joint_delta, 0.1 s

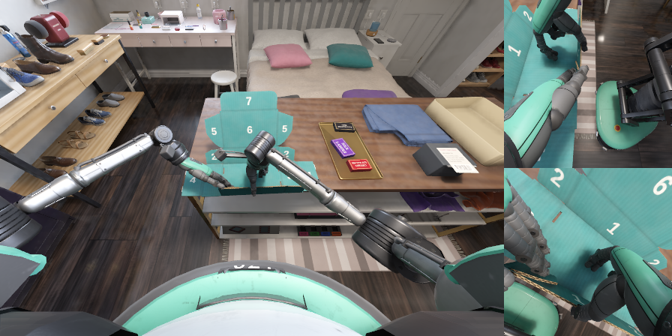R joints 32 15 -52 101 20 -96 51, 399 -5 852, -37 -2 -93, 93 4 -37, 71, tips 15 3 124, 23 89 125, 6 90 125, -10 40 66, -21 39 59. L joints 42 50 -57 94 97 -81 -25, 340 163 869, -62 4 -78, -29 91 28, 29, tips 56 -104 74, 25 -146 95, 4 -151 106, -18 -145 97, -40 -123 85. Torso joints 327. Base. Head 0 52. Camera 94 0 1374, 58 0 -81, 0 -100 0

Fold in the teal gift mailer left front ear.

R501494499479513498490501t499503501i503505501m501503500r501500500l500500500 L513488503472505486494498i504502502m500500499r500500500l500501501 B500500500
